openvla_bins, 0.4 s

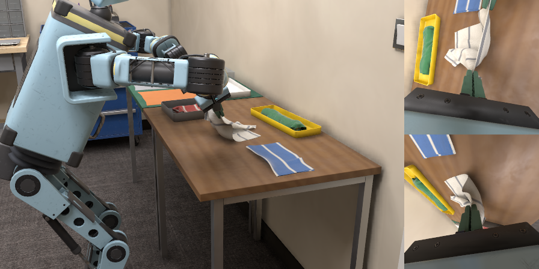R 63 -74 1663, 28 56 78, -83 54 -9, 2. L 16 -125 1806, 54 83 9, -83 55 -9, 2. Base. Camera 1381, -1 -94 -34

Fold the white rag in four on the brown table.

103 155 123 125 132 125 1 104 155 122 131 129 124 0 128 128 128
